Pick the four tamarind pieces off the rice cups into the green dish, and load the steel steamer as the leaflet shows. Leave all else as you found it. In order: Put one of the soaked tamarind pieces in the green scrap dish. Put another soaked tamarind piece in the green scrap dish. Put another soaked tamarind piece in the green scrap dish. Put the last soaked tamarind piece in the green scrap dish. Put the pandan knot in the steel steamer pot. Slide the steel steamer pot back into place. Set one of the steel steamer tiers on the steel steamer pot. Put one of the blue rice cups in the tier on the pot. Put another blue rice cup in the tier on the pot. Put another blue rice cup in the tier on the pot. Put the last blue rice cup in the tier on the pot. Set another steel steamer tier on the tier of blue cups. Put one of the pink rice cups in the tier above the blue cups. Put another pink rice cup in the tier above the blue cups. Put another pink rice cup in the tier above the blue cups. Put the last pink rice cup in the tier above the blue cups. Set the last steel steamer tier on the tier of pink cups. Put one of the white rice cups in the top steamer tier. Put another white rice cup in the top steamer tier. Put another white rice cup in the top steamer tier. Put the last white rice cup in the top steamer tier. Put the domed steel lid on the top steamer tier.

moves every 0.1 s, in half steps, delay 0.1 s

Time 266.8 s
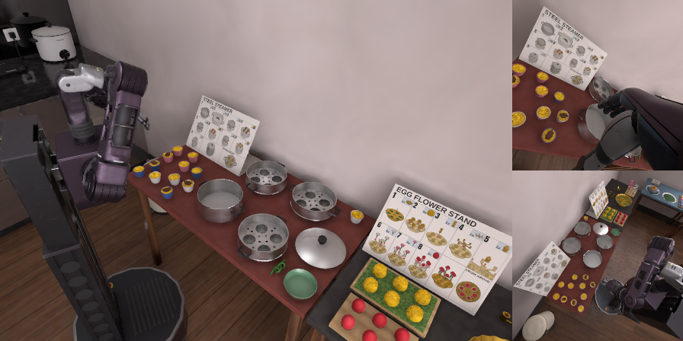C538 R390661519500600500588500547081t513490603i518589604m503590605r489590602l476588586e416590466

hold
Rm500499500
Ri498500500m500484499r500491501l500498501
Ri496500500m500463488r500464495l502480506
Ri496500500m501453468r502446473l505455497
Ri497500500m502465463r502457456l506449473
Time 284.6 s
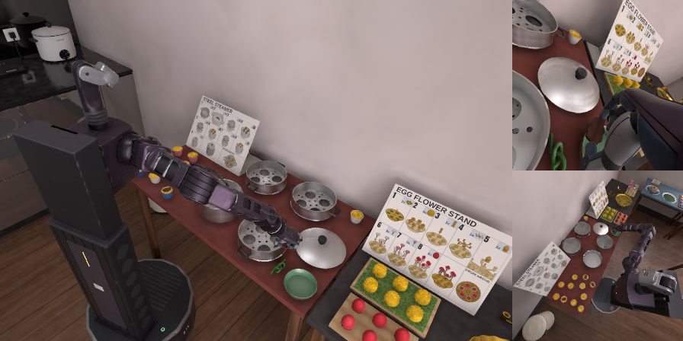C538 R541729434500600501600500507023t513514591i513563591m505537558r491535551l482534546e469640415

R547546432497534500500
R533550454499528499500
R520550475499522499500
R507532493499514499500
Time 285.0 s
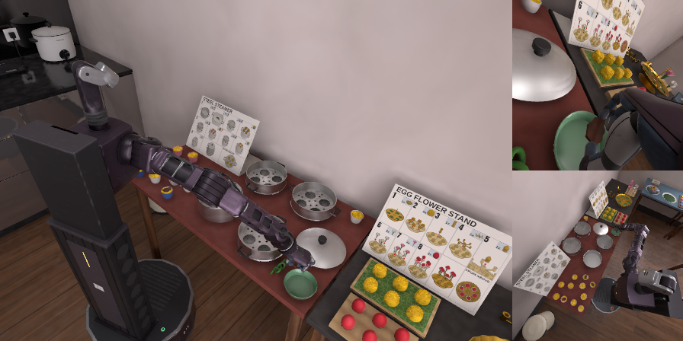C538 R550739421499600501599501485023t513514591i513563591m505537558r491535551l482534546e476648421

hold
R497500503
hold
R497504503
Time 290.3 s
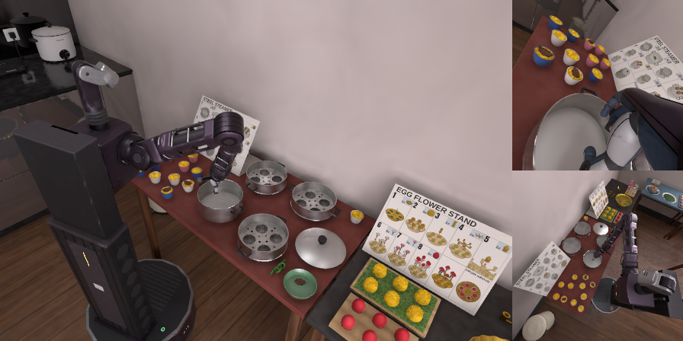C538 R464725510500600499467501594030t512510591i513568591m505537562r492533556l482533550e486622459

R440498561501462501500
R441500563501462501500
R441502563503462500500
R442502561503462500500
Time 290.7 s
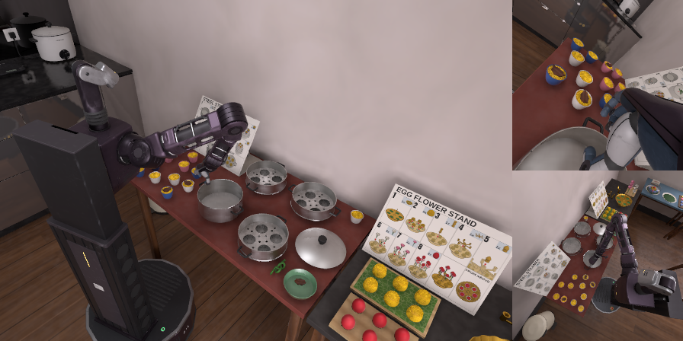C538 R452725523500600499442500581030t512510591i513568591m505537562r492533556l482533550e487624477

R441504560500462500500
R441506560500462500500
R444508560501464501500
R449510554503466500500
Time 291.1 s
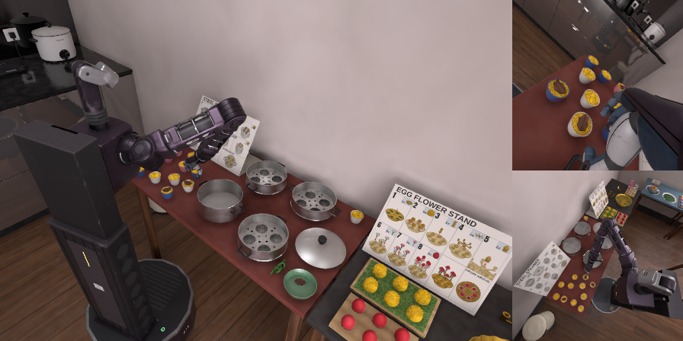C538 R439727535500600499421500562030t512510591i513568591m505537562r492533556l482533550e485628494

R458514543503470500500e498544541
R468516536501476501500
R481510521501488501500
hold
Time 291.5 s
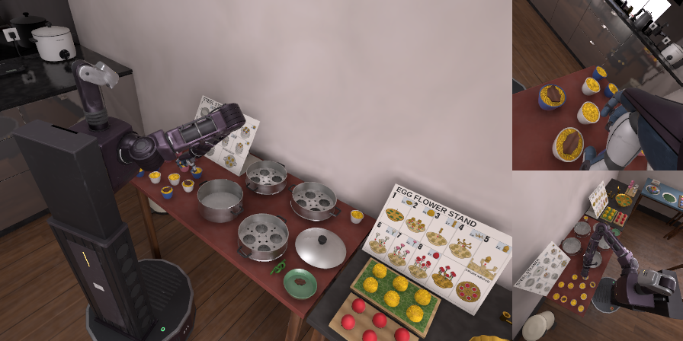C538 R431730544499600499411499545030t512510591i513568591m505537562r492533556l482533550e485637503

hold
R499500499
R499502499
R497512497e491496516
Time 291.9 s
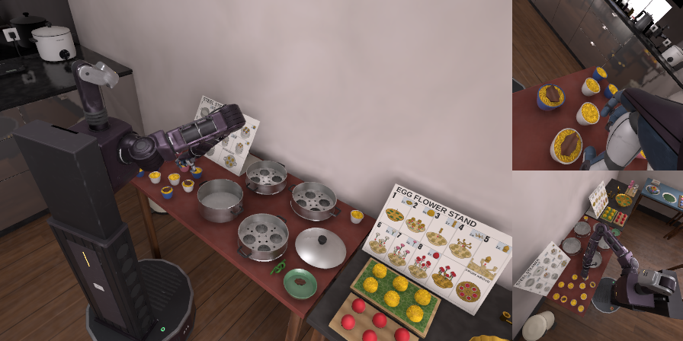C538 R431730544499600500410499545030t512510591i513568591m505537562r492533556l482533550e485638504

R500522500e483494531
R501522501e483494528
R501512501500500497500e491498513
Re497498503
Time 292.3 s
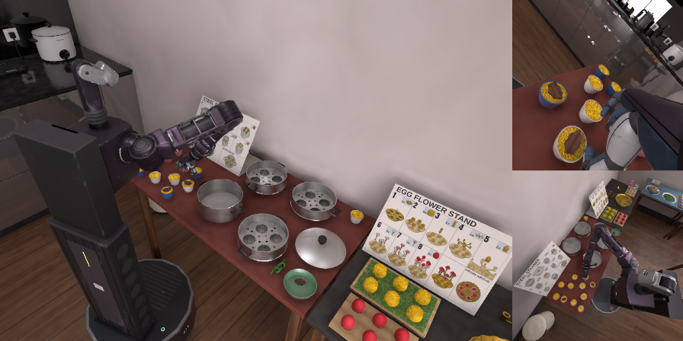C538 R431734544499600500411500545030t512510591i513568591m505537562r492533556l482533550e482637508

R499498499500500500500
hold
hold
R500498500
R507496498499502499500
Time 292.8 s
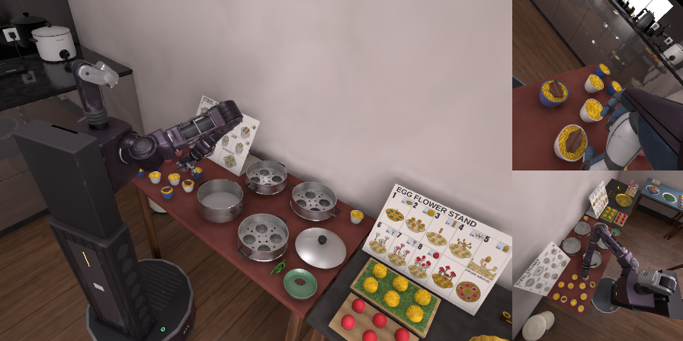C538 R431734544500600500411500545030t512510591i513568591m505537562r492533556l482533550e482637509

R518492498500506497500
R530488497500510497500
R539482495498514496500
R546478493498516496500
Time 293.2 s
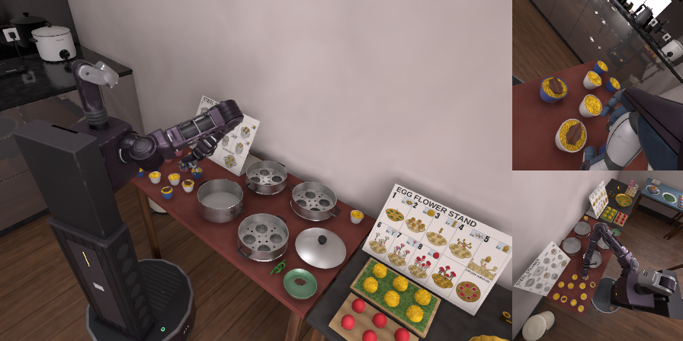C538 R434733543501600500412501547030t512510591i513568591m505537562r492533556l482533550e483635506

R555474490498520496500
R562472485497522497500
R564470479497526497500e515478433
R565470475496530499500e514480424
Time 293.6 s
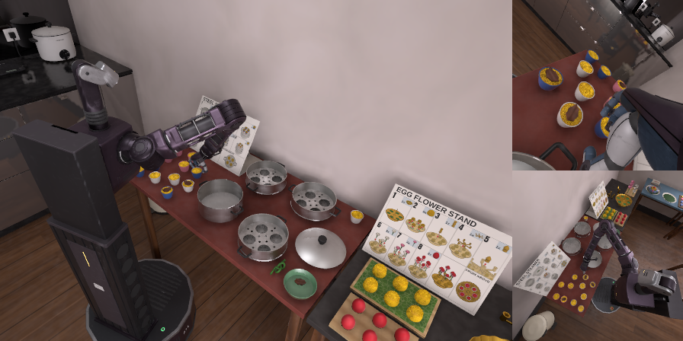C538 R447727541503600498420503560030t512510591i513568591m505537562r492533556l482533550e486630496

R565470469496532502500e511484419
R562470464496534504500e509492414
R553474462496536507500e509500409
R544480459496538510500e508512408
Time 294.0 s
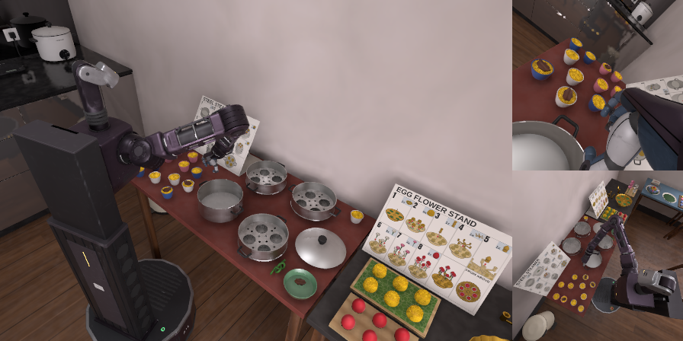C538 R461721535500600495436504577030t512510591i513568591m505537562r492533556l482533550e488627479

R535486458495538514500e505524408
R521494462494536519500e504538412
R507502468494534522500e503552419
R493510478494530524500e502566429
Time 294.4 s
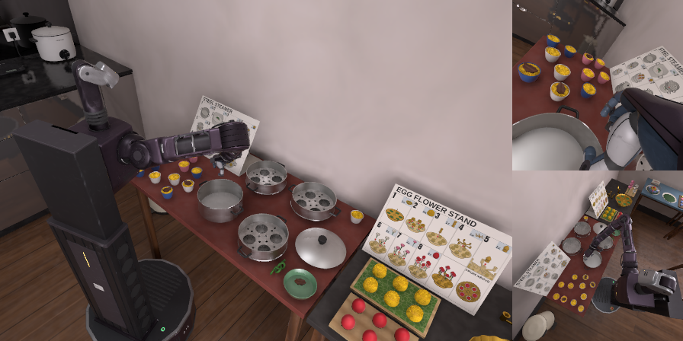C538 R468718527488599494459500591030t512510591i513568591m505537562r492533556l482533550e490632459

R478516488494526527500e503576443
R465522501493524529500e502590459
R453522514493518529500e503596476
R442522526493512529500
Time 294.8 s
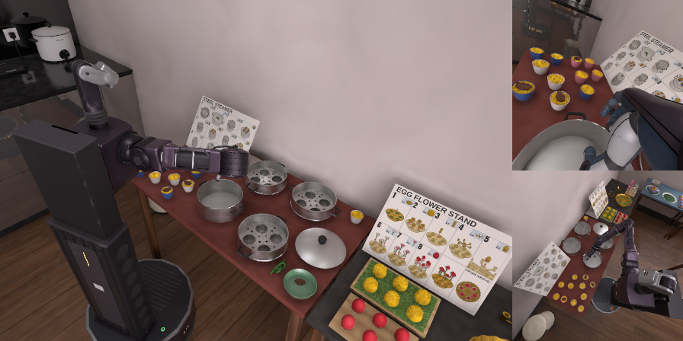C538 R465720523470595494476498597030t512510591i513568591m505537562r492533556l482533550e490648447

R431518541492508527500e504592520
R425514548490504523500e504586538
R420506557492498517500e503578556
R417500560492496512500e503564572
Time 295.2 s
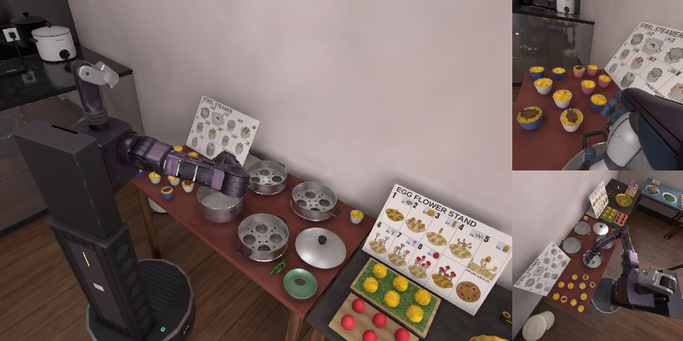C538 R450725531449586491484501599030t512510591i513568591m505537562r492533556l482533550e491667450

R416494561492494506500e502548588
R418490561492492500500e501532595
R421486558493490493500e497518602
R427482555495492488500e494502605
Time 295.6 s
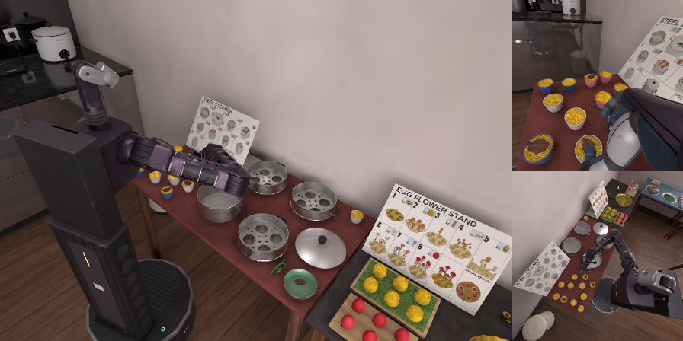C538 R433724543445582483480506598030t512510591i513568591m505537562r492533556l482533550e491678468

R435480552498494482500e492484605
R443478548499496477500e490474598
R453478544501498474500e485464591
R461478540506500473500e482452586
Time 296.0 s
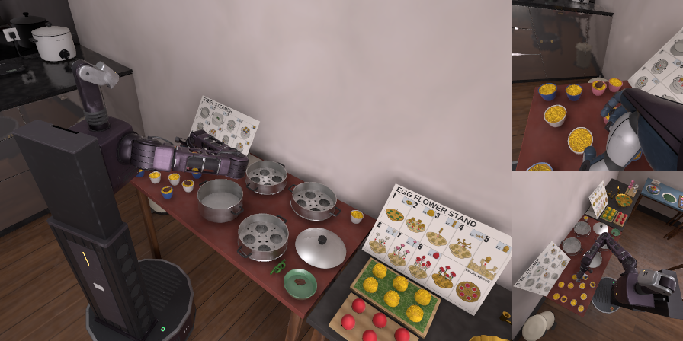C538 R419720553457587478476512596030t512510591i513568591m505537562r492533556l482533550e489676490

R468476539508500473500e482442578
R477476538510502474500e476444569
R482478535510504474500e476442559
R488478532513506474500e475440552
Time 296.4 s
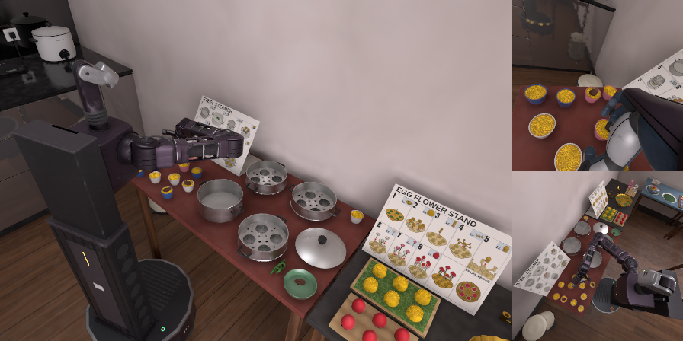C538 R413716562474595483478512597030t512510591i513568591m505537562r492533556l482533550e485666507

R492478527513506477500
R494478524513504479500
R497480521513504482500e477446528
R500484518511504485500e477440525
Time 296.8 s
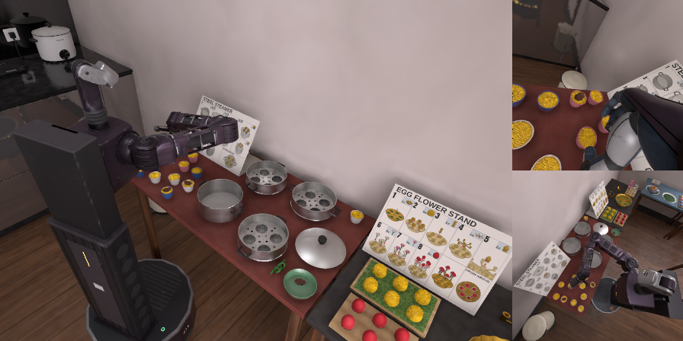C538 R412712569490599492484506598030t512510591i513568591m505537562r492533556l482533550e480657516

R501486514508504488500e483458517
R499488510507502493500e489478509
R499492504504500496500e493488505
R499496501503500497500
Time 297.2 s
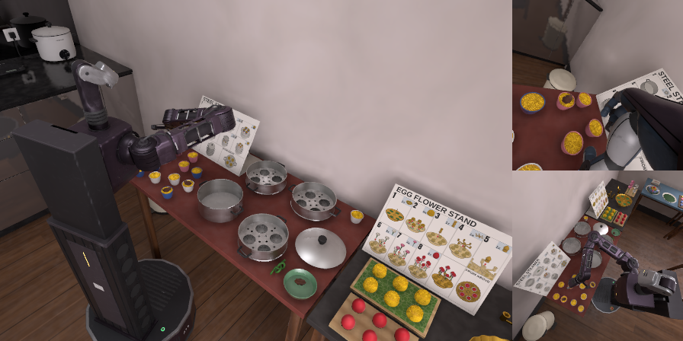C538 R413709572499600499486501599030t512510591i513568591m505537562r492533556l482533550e476647520

hold
R497500500
hold
hold
R491504510500504500500
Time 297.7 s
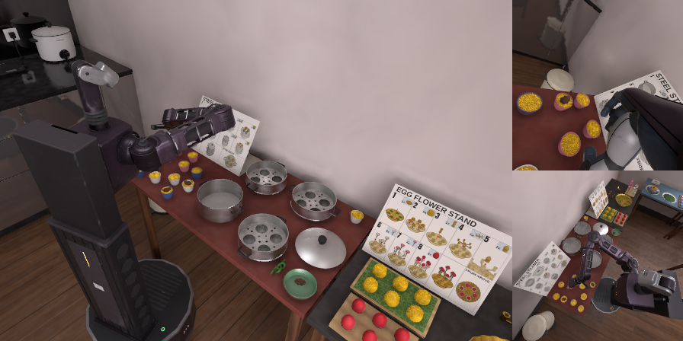C538 R413709572500600500486500599030t512510591i513568591m505537562r492533556l482533550e476647521

R483514525500508500500
R470526543500512500500
R462536557500514500500
R456544568500518500500
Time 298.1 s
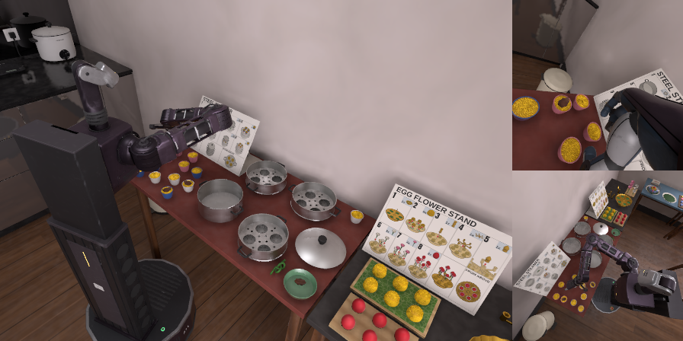C538 R410712577500600500492500600030t512510591i513568591m505537562r492533556l482533550e471649526

R453546573501520499500e430536558
R452548572501520499500
R454546566501518499500
R463544553503516500500
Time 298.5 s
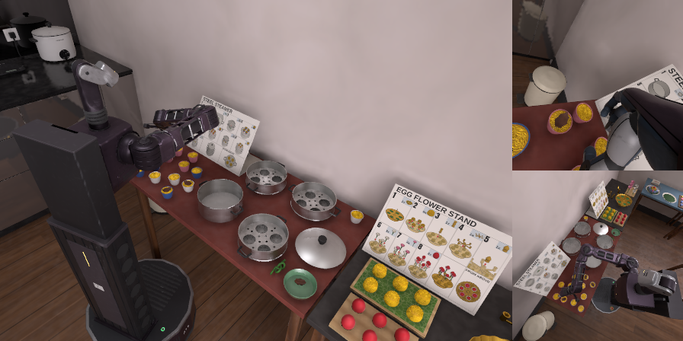C538 R402720591500600500503500600030t512510591i513568591m505537562r492533556l482533550e457657537

R472540540503512500500e447532523
R484528524503508500500e467518513
hold
hold
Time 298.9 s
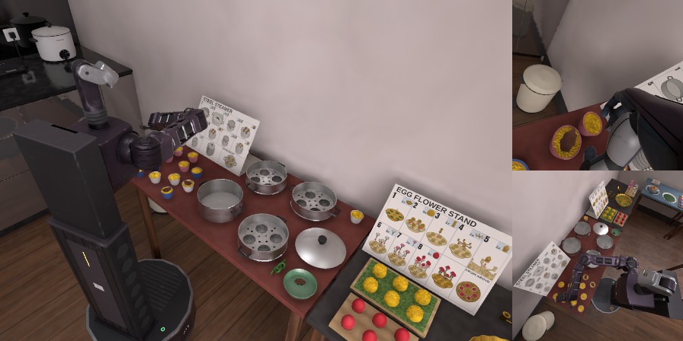C538 R395729601500600500514500599030t512510591i513568591m505537562r492533556l482533550e446663542

R500498497500500500500
hold
R497500500
R496516499500498500500
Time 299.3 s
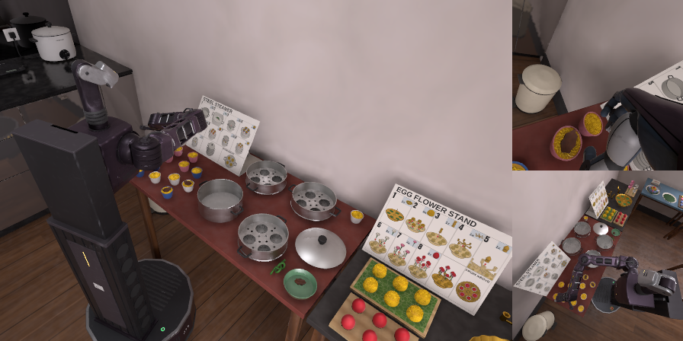C538 R395730601500600500515500599030t512510591i513568591m505537562r492533556l482533550e445664542

R496540499500496500500
R496558499500496500500
R496564499500496500500
R497560497500496500500
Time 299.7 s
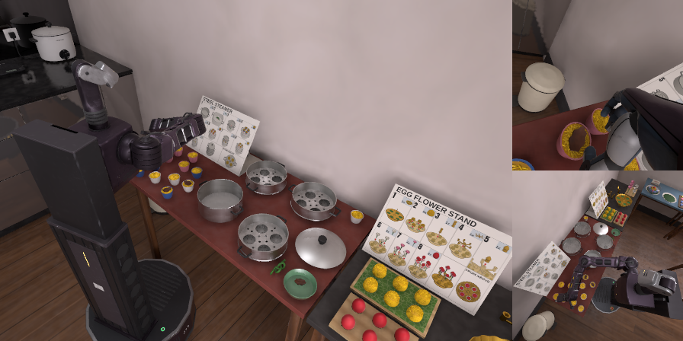C538 R394739602500600500512500599030t512510591i513568591m505537562r492533556l482533550e444669542

R499552499501494499500e490528496
R499540499
R499526499
R497514497
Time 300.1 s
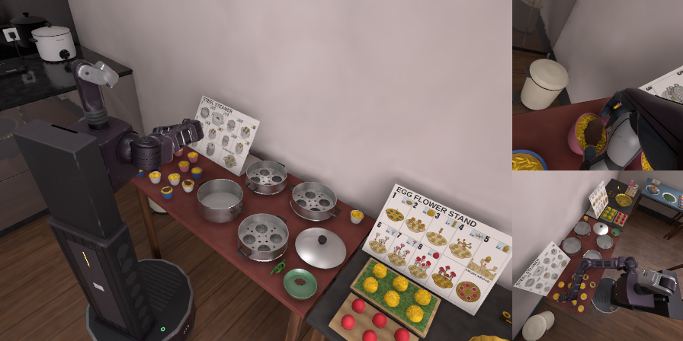C538 R394749602500600500509500600030t512510591i513568591m505537562r492533556l482533550e442675541

hold
hold
Rt501502500i500498501
Rt501505500i500495501
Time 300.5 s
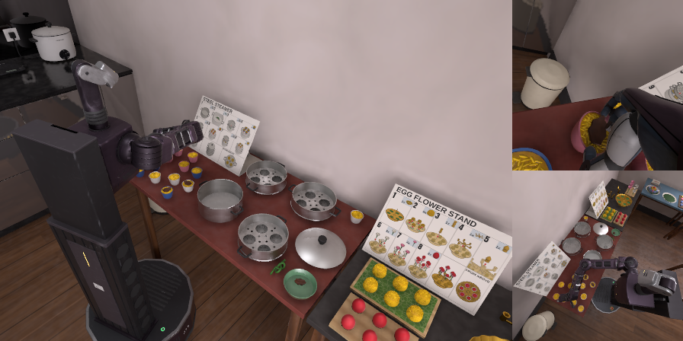C538 R394750601500600500509500600030t512510591i513568591m505537562r492533556l482533550e441677541

Rt500503500
R500500500t500499500i501495500
R500500500t500501500i500499500
Rt500504499i500498499m500500499r500500498l500500499
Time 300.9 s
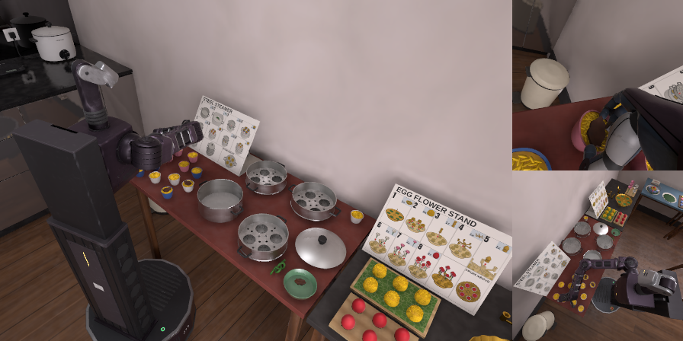C538 R394750602500600500509500600027t513511591i514563592m505537562r492533556l482533550e441677541

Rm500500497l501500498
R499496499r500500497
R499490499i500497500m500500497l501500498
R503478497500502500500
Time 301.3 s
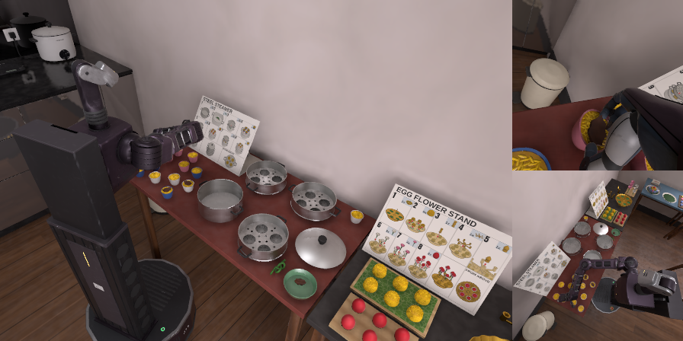C538 R394750601500600500509500600025t513513590i513564591m505537559r492533554l482533548e441677541

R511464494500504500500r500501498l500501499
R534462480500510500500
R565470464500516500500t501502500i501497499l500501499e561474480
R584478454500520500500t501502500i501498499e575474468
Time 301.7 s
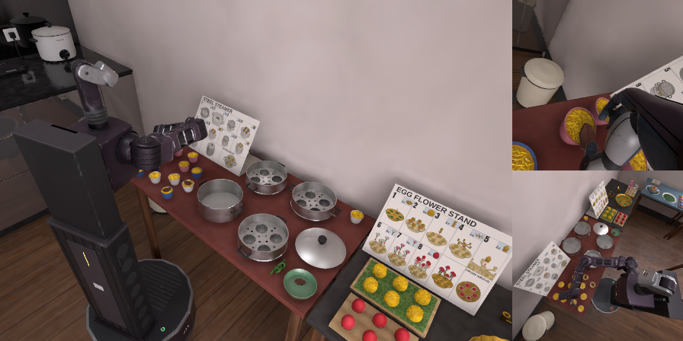C538 R400743599500600500515500599022t513515590i514561592m505537558r492534551l482534547e446673540

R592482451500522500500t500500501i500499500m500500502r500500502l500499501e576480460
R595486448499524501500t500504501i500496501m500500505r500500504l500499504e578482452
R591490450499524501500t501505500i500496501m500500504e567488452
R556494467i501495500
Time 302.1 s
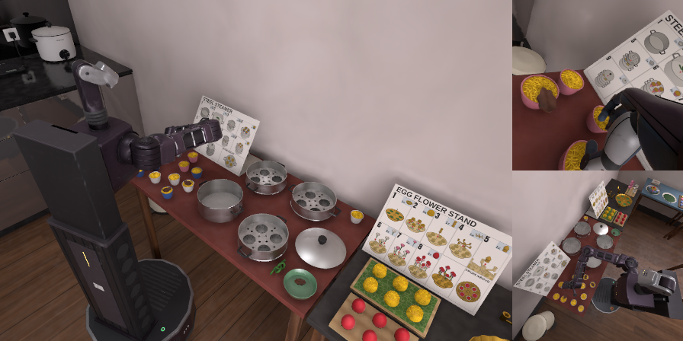C538 R419740589499600500530500595017t513518591i514558592m505537561r492534554l482533549e462669532

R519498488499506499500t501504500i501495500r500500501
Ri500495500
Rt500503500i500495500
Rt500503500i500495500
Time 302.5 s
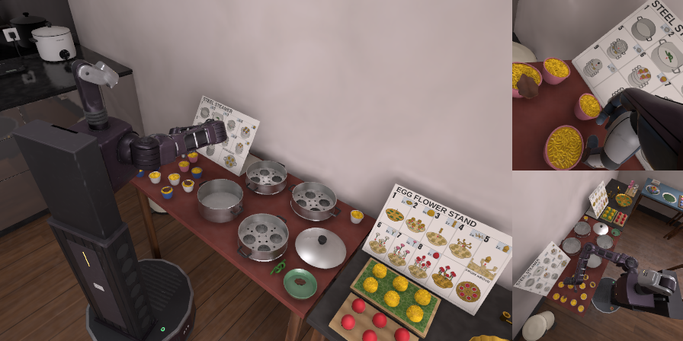C538 R424739586500600500535500594010t514522591i515553592m505537562r492534555l482533550e467668528

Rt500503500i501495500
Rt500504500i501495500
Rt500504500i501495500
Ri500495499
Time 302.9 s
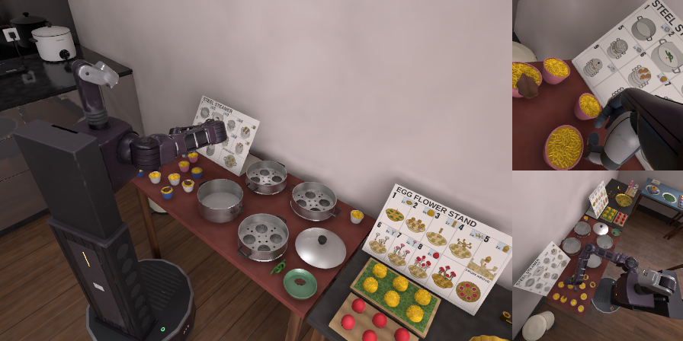C538 R424739586500600500535500594004t515526591i516547592m505537562r492534555l482533550e467668528

Rt500504499
Rt500499500i499504500
R493496502500494500500t499487500i498520500
R488490505500486500500t497482501i497522500
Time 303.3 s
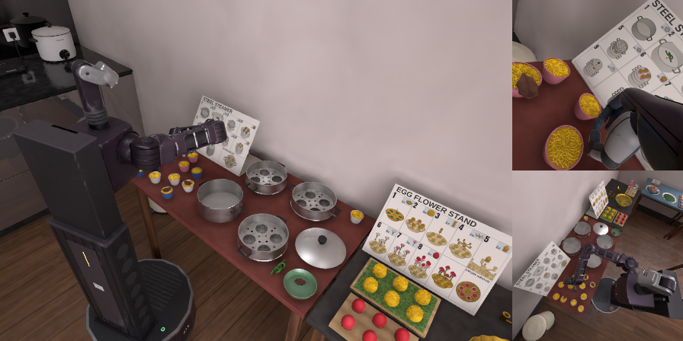C538 R424739586500600500534500594000t515529591i516546592m505537562r492534555l482533550e467668528

R481488507501480499500t498485501i498519500
R472486510501472499500t499491499
R468486515500468500500t499496499
R467486516500466500500t500498499
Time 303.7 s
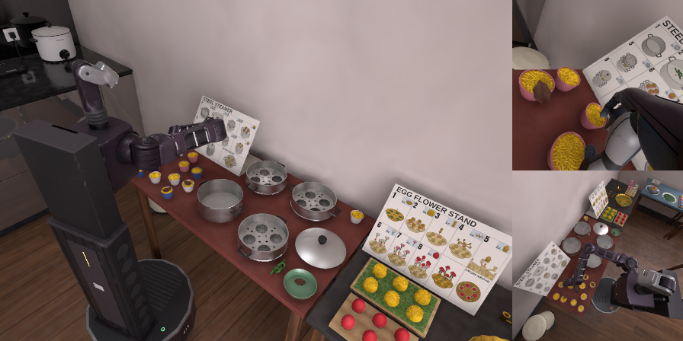C538 R421737588500600500521500598028t512512591i513567592m505537562r492534555l482533550e467666529

R467486513500464500500
R467486513500464500500e489476512
R465486515500466500500
R465486515500466500500
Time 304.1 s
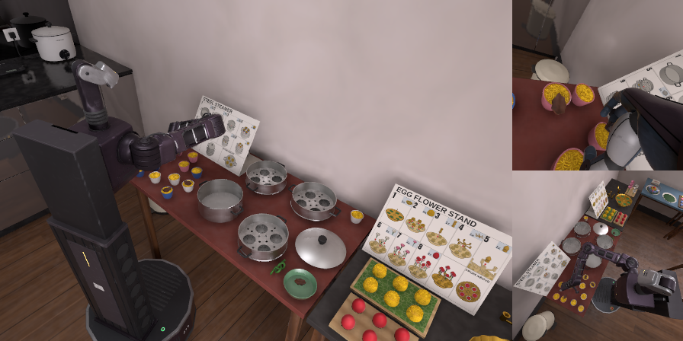C538 R414735591500600500495500600030t512510591i513568592m505537562r492534555l482533550e465662531

R465486515500466500500
R467484513500464500500
R467484513500464500500
R468486515500466500500
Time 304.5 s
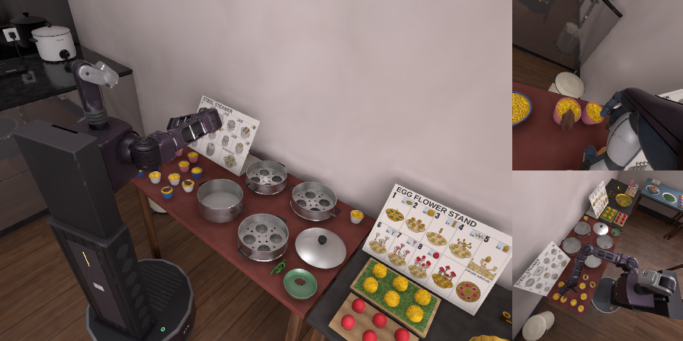C538 R406731594501600500467500594030t512510591i513568592m505537562r492534555l482533550e462658534

R468486515500468500500
R470488513500468500500
R475496510501472501500e491512508
R483504507501478501500e501530501
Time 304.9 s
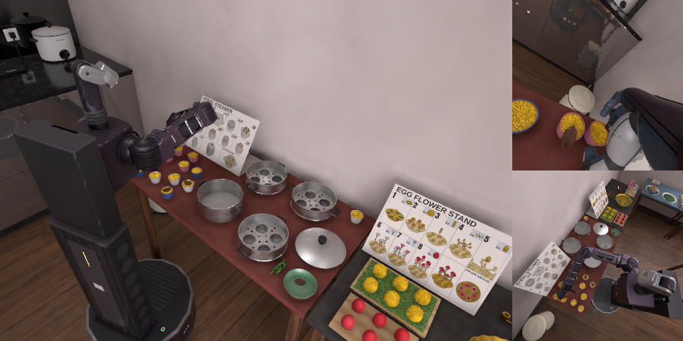C538 R400729597501600500445500584030t512510591i513568592m505537562r492534555l482533550e456653537

R493508502500486500500
hold
R496498499500500500500
hold
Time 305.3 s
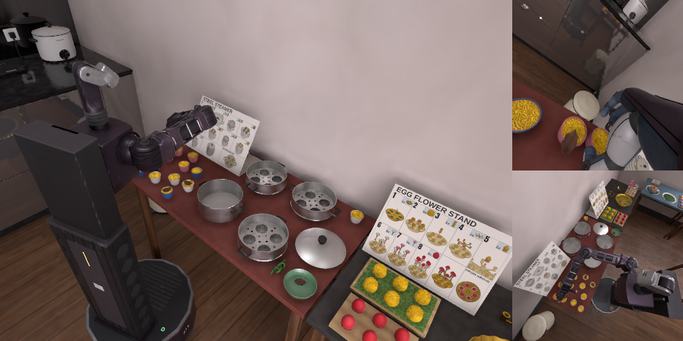C538 R399730598500600500439500579030t512510591i513568592m505537562r492534555l482533550e456657538

hold
R500524497500498500500
R500548494
R498562496500496500500
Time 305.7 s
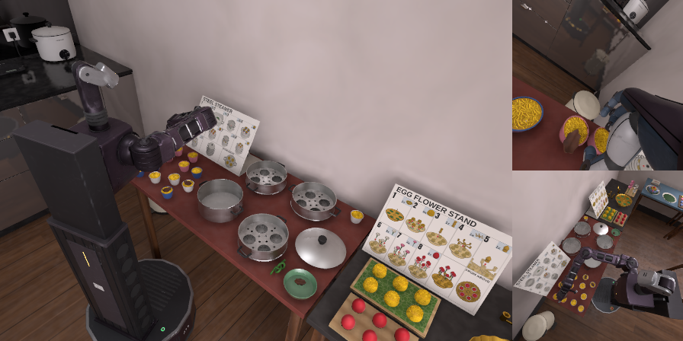C538 R399732598500600500439500579030t512510591i513568592m505537562r492534555l482533550e456658538

R500562497e493554499
R499558499500498500500e494558495
R499550499500498500500e493548493
R499536499
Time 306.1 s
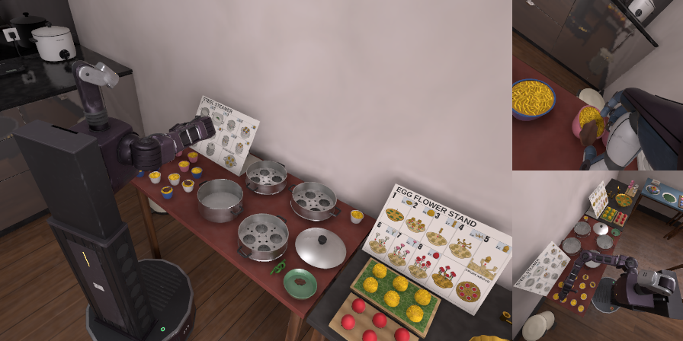C538 R399746597500600500437500577030t512510591i513568592m505537562r492534555l482533550e454669537

R499522499
R499510499
hold
hold
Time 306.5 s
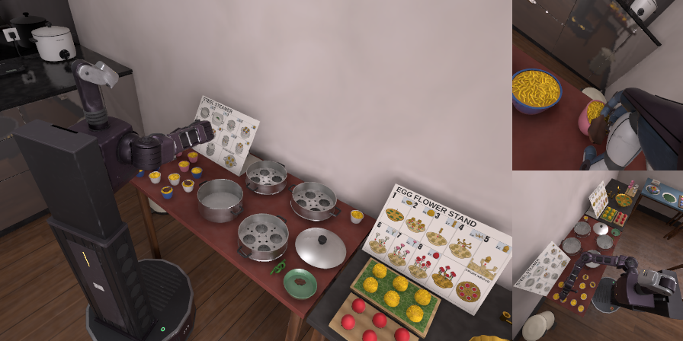C538 R399750597500600500436500577030t512510591i513568592m505537562r492534555l482533550e453673537

Rt501505500i500495500
hold
Ri501495500
Rt500501500i500499500
Ri500497499m500500499r500500499l500500499
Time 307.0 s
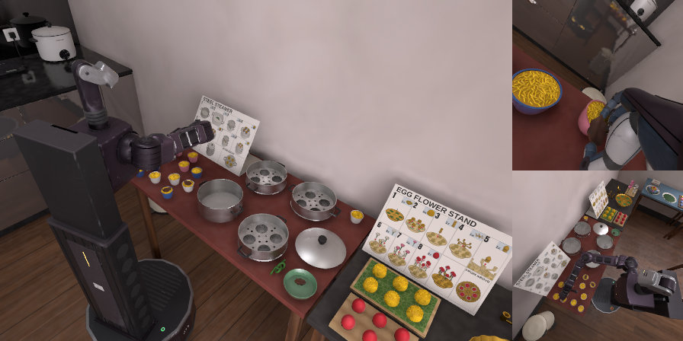C538 R399750597500600500436500577025t513513591i513565592m505537562r492534555l482533550e453673537

Rm500500497r500500497l500500498
R497498500t500502499
R497492500t500503499m500500497l501500498
R501480499r500500498l501501498
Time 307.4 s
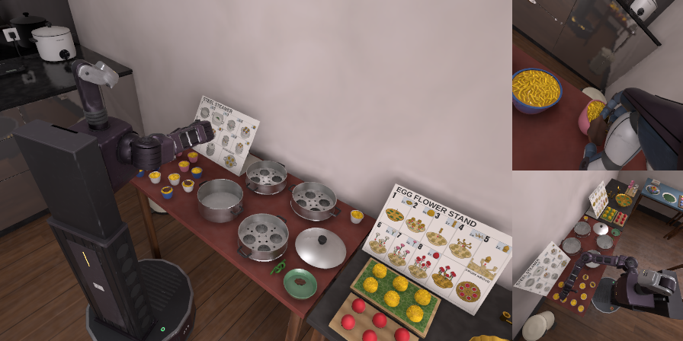C538 R399750597500600500436500577025t513513591i513564591m505537560r492534553l482533549e453673537

R508466494501504499500i500497500
R529462483501514499500m500500499
R556468470500524500500
R577476459499532501500
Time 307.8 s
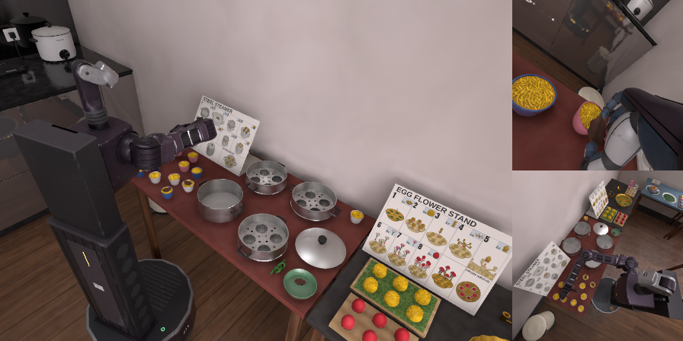C538 R402744596500600501440500580024t513514590i513564592m505537558r492534551l482534547e458670535

R588482453500536500500
R591486450500538500500
R592488448499538499500e564498428
R594488449499536499500e557496427
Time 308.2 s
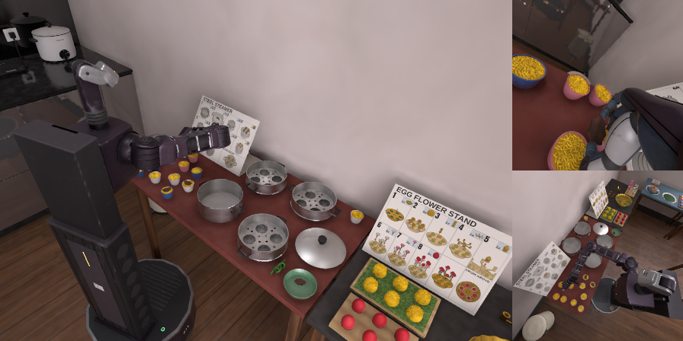C538 R420740587500600501462499592024t513514590i513564592m505537557r492534551l482534547e473670522

R592490451499536499500e551496425
R592492451500538500500e544494427
R592492451500538500500
R592492451499536499500
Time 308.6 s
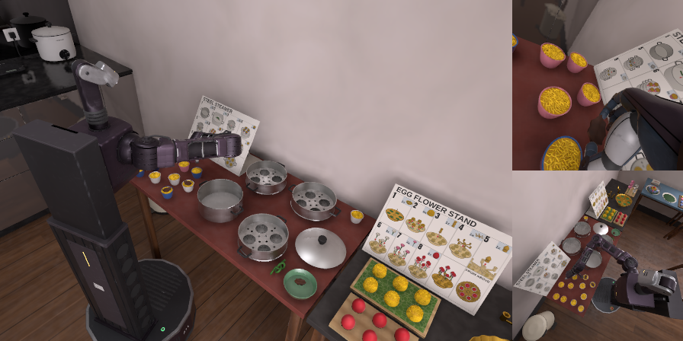C538 R440738577500600500488500599024t513514590i513564592m505537557r492534551l482534547e484669506

R592492451499536499500
R594492450500538500500
R591494450500538500500
R592494451499538499500e515486435
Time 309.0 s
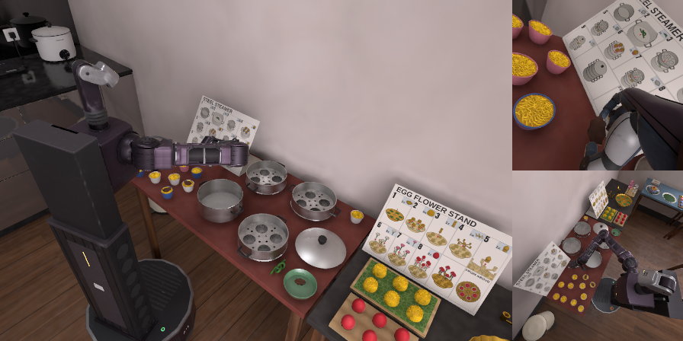C538 R460736567500600500515500599024t513514590i513564592m505537557r492534551l482534547e491668490

R592492451499536499500e512480438
R594492452500536500500
R592492451500538500500
R592492451499538499500
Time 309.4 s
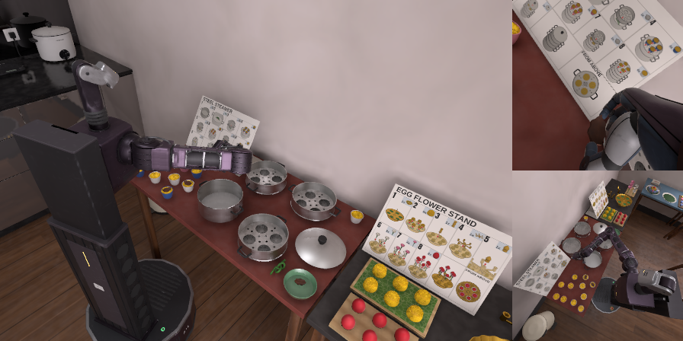C538 R480735556499600500541500591024t513514590i513564592m505537557r492534551l482534547e494665477

R592492451499536499500
R592494451500536500500
R594492452501538499500
R594492452499538499500
